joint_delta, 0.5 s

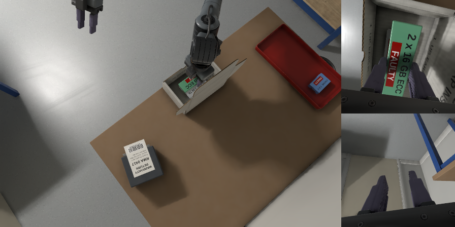R joints 14 26 -46 112 -6 -78 57, 492 -100 135, 58 0 -81, 0 100 0, 40. L joints 12 4 10 93 7 -106 -44, 487 347 98, 0 0 -100, 45 89 0, 41. Torso joints 572. Base. Camera 839 404 939, -22 -10 -97, -43 91 0

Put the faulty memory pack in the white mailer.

L492488509415495597496495 B500500500
